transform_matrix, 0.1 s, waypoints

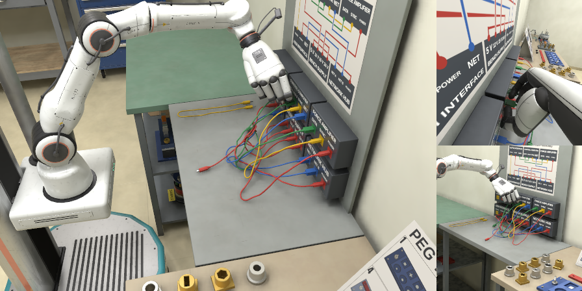R 785 18 164, 46 -2 -89, -2 -100 1, 10, tips 24 43 154, 25 88 156, 9 61 104, -14 59 91, -31 56 82. Base. Camera 428 -953 775, 11 78 -62, 99 -16 -3
matrix: 0.887 -0.025 0.461 0.785 -0.018 -1.000 -0.020 0.018 0.461 0.009 -0.887 0.164; gripper: 0.010; thumb: 0.024 0.043 0.154; index: 0.025 0.088 0.156; middle: 0.009 0.061 0.104; ring: -0.014 0.059 0.091; little: -0.031 0.056 0.082
base: 0.000 0.000 0.000

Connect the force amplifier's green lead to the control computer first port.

matrix: 0.890 -0.034 0.455 0.770 -0.025 -0.999 -0.026 0.015 0.456 0.012 -0.890 0.169; gripper: 0.013; thumb: 0.027 0.043 0.156; index: 0.024 0.091 0.157; ring: -0.014 0.058 0.093; little: -0.031 0.056 0.084
base: 0.000 0.000 -0.001
